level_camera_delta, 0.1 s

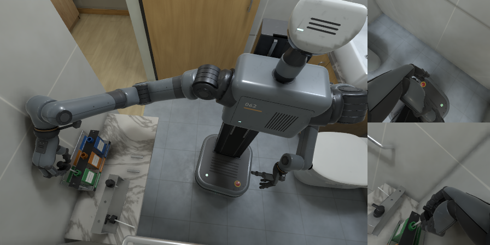R -434 635 180, -2 100 -8, -24 -9 -97, 24, tips 17 25 124, 25 65 125, 6 65 124, -14 43 56. L 387 1037 216, -76 64 11, -54 -72 43, 96, tips 17 13 122, 29 -106 123, 6 -107 125, -18 -107 121. Base. Camera 1700, -1 87 48, 100 2 0

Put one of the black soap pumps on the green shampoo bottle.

R501533499500500500484t502515497i499493498m500493497r500500500 L500500500 B500500500
